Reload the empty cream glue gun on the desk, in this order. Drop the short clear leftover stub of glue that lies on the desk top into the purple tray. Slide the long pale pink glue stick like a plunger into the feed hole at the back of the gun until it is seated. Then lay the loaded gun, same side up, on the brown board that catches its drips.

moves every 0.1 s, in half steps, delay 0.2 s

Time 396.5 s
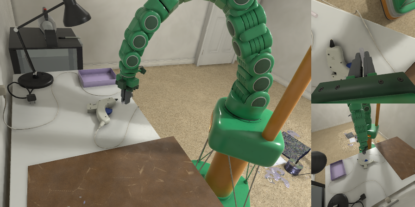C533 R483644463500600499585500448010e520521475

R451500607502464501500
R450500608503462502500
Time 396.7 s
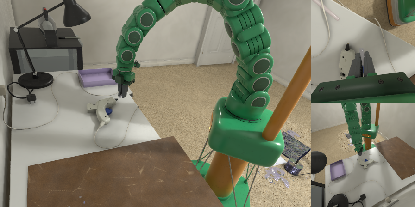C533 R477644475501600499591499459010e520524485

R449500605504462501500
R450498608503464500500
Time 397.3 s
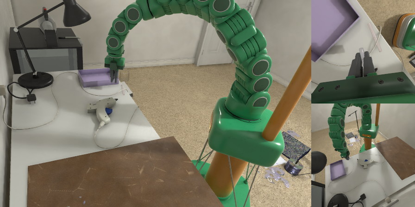C533 R462644509501600499600499499010e516535501

R456500588504474501500
R458502582502480501500
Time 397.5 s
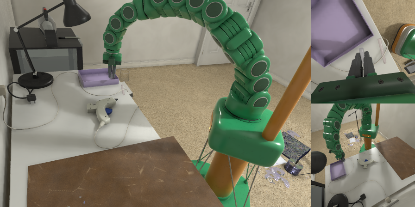C533 R457644520501600499599499511010e512538503

R462506577502484501500
R466516572502488501500
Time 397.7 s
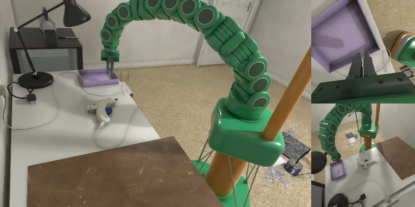C533 R452643529501600500598499519010e507542503

R469536555502492501500e463564514
R479560537e471570510
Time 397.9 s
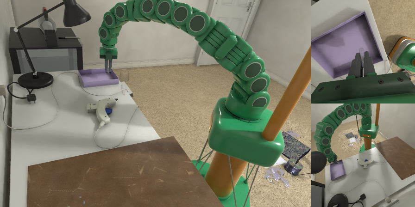C533 R449644536501600500597499523010e502547505

R489560520502498501500e482556506
R496544505500498503518
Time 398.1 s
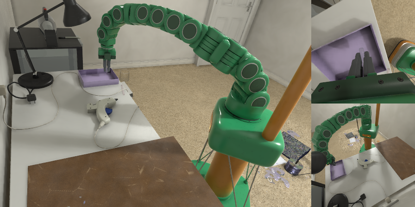C533 R445649543501600500597499526010e498554507

R500524497
R498508499500500500500
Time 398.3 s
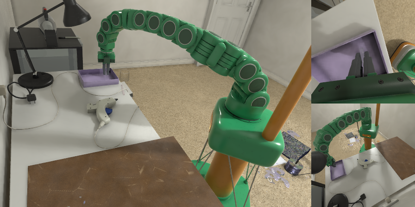C533 R445655545500600501596499527010e495560508

hold
hold
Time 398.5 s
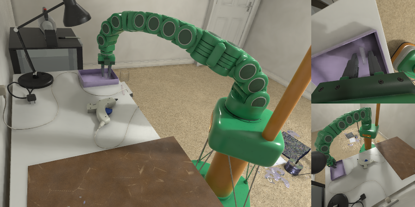C533 R445657545500600501596500527028e496562509

hold
R501486498
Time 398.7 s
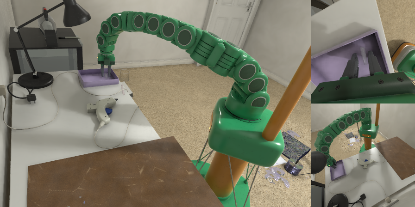C533 R445657545500600501596500527028e495562508

R505470494
R516454480
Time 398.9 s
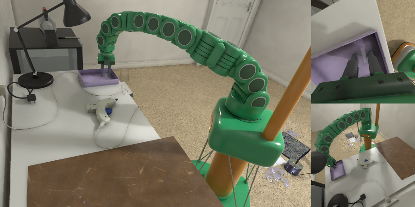C533 R445657545500600501596500527028e495562508

R527444466500500500504
R536454455
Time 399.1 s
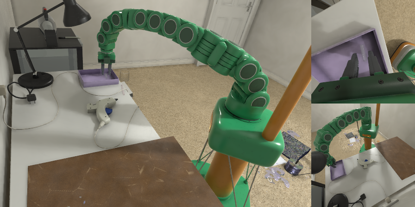C533 R446653544500600501596500527028e496560508

R544478448
R545488444e548464487
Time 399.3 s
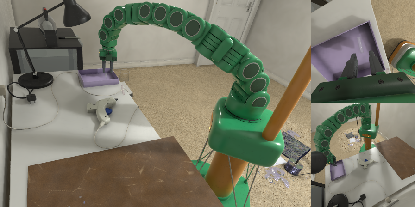C533 R449647539500600501596500527032e500552507

R546492442498502499500e552472490
R550500437e553474501
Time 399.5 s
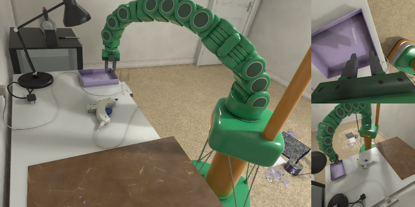C533 R453646533499600501596500527032e505546507

R551500439498500499504
R556502430
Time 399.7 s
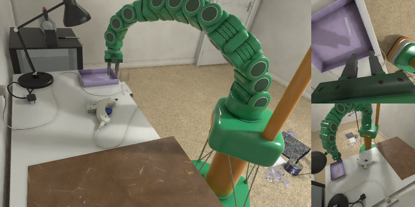C533 R458645527500600501596500526032e511543506

R561504423
R559516426
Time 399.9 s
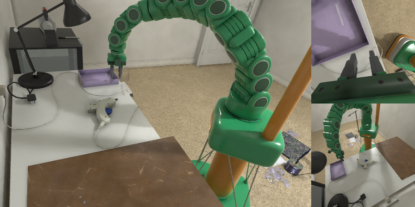C533 R464645520499600501596500527036e517539507

R553536437
R538542459
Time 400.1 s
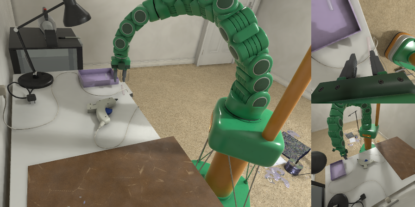C533 R470646511499600501596500527036e522536508

R517536482
R508524496
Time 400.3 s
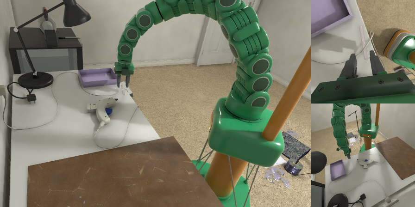C533 R476651505500600501596500527036e525536508

R503508500
hold
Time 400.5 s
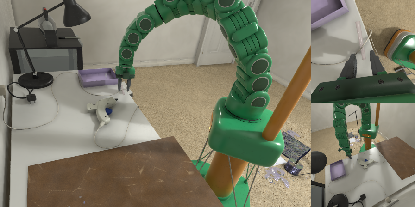C533 R477654504500600501596500527036e524538508

R500500500
R500500500500500500481
